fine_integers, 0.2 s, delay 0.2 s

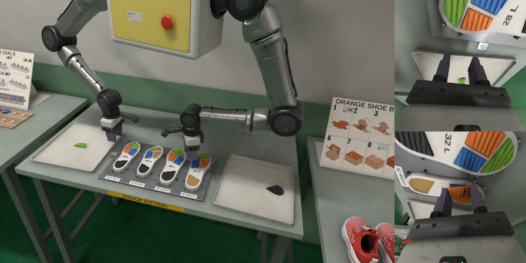R 38 -78 84, 0 0 -100, 77 63 0, 39. L -15 267 74, 0 0 -100, -98 -19 0, 40. Base. Camera -726 -483 767, 74 37 -55, 47 -88 5
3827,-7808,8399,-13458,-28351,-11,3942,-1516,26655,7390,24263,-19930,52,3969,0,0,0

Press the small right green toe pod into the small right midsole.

2045,3231,8007,-14994,-27572,11,2874,-6245,37405,6433,25229,-18768,22,3969,4,-12,-1
